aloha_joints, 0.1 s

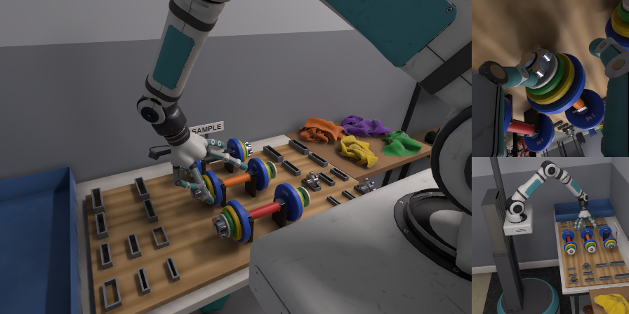R joints -21 48 96 -31 50 134, 585 102 131, 1 -42 -91, 0 -91 42, 158, tips 0 -39 143, 78 -25 147, 69 95 129, -69 94 129, -78 -25 147. Torso joints 777. Base. Camera -9 324 561, 76 -41 -50, -46 -89 1
[-0.374, 0.830, 1.671, -0.534, 0.871, 2.334, 1.00, 0.000, -0.039, 0.143, 0.078, -0.025, 0.147, 0.069, 0.095, 0.129, -0.069, 0.094, 0.129, -0.078, -0.025, 0.147, 0.777, 0.000, 0.000, 0.000]

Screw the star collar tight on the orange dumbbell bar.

[-0.379, 0.834, 1.684, -0.539, 0.864, 2.344, 1.00, 0.000, -0.041, 0.145, 0.078, -0.025, 0.147, 0.069, 0.095, 0.129, -0.069, 0.095, 0.129, -0.077, -0.025, 0.147, 0.777, 0.000, 0.000, 0.000]
